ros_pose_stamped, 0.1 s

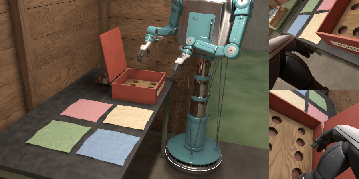R 291 -330 1023, 0 0 -100, 100 0 0, 68, tips 15 5 125, 21 88 126, 4 88 125. L 283 -30 987, 0 0 -100, -100 0 0, 96, tips 15 12 123, 21 -106 124, 4 -106 125. Base. Camera 1791 937 1618, -68 -62 -39, -68 74 1
right_pose: {position: {x: 0.2909, y: -0.3298, z: 1.0226}, orientation: {x: 0.707, y: 0.707, z: -0.001, w: 0.000}}
right_gripper: {position: 0.0678}
right_thumb: {thumb_x: 0.0150, thumb_y: 0.0055, thumb_z: 0.1246}
right_index: {index_x: 0.0211, index_y: 0.0882, index_z: 0.1257}
right_middle: {middle_x: 0.0041, middle_y: 0.0883, middle_z: 0.1253}
left_pose: {position: {x: 0.2828, y: -0.0300, z: 0.9872}, orientation: {x: 0.707, y: -0.707, z: 0.000, w: 0.000}}
left_gripper: {position: 0.0960}
left_thumb: {thumb_x: 0.0151, thumb_y: 0.0119, thumb_z: 0.1231}
left_index: {index_x: 0.0212, index_y: -0.1056, index_z: 0.1243}
left_middle: {middle_x: 0.0041, middle_y: -0.1062, middle_z: 0.1253}
base: {forward: 0.0000, left: 0.0000, turn_left: 0.000}

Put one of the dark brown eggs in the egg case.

right_pose: {position: {x: 0.2879, y: -0.3325, z: 1.0227}, orientation: {x: 0.707, y: 0.707, z: -0.001, w: 0.000}}
right_gripper: {position: 0.0677}
right_thumb: {thumb_x: 0.0151, thumb_y: 0.0055, thumb_z: 0.1250}
right_index: {index_x: 0.0211, index_y: 0.0884, index_z: 0.1257}
left_pose: {position: {x: 0.2819, y: -0.0302, z: 0.9874}, orientation: {x: 0.707, y: -0.707, z: 0.000, w: 0.000}}
